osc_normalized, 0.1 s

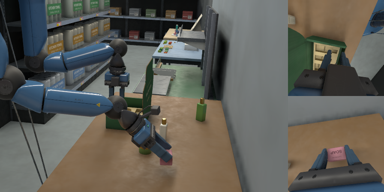R 630 6 72, 74 14 -65, 16 -99 -2, 55. L 377 302 119, 0 -2 -100, -100 -8 0, 31. Base. Camera 727 -951 573, -18 93 -31, 98 20 4

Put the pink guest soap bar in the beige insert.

[-0.128, -0.043, 0.039, 0.025, -0.019, -0.032, -0.07, 0.000, 0.000, 0.000, 0.000, 0.000, 0.000, 0.34, 0.000, 0.000, 0.000]
